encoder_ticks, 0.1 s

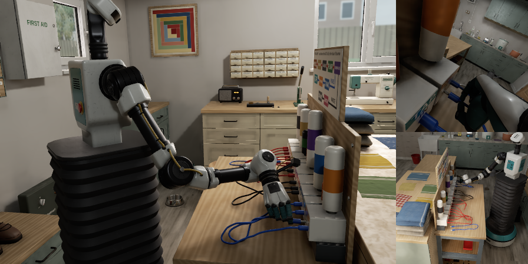R joints 11 28 73 -21 -99 123, 350 -587 73, 8 -32 -94, -62 -76 20, 0, tips 18 35 106, 20 50 108, 7 45 62, -11 43 56, -22 42 50. Torso joints 425. Base. Camera -400 -1220 593, 54 81 -22, 83 -56 -4
2168,2371,2883,1805,921,3444,0,18,35,106,20,50,108,7,45,62,-11,43,56,-22,42,50,425,0,0,2048

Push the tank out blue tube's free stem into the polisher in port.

2181,2372,2866,1803,931,3441,0,19,50,98,22,35,97,7,45,62,-11,43,55,-22,42,50,425,0,0,2048
